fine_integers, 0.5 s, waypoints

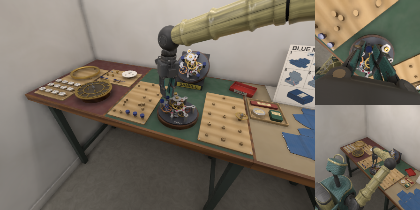R 698 67 97, 0 0 -100, 47 -88 0, 23. Base. Camera 135 14 452, 78 14 -61, 17 -99 0
69775,6740,9708,-30489,-7534,53,2338,0,0,0

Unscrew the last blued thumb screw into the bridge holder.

70001,6379,9273,-30674,-7231,73,2338,-12,0,0
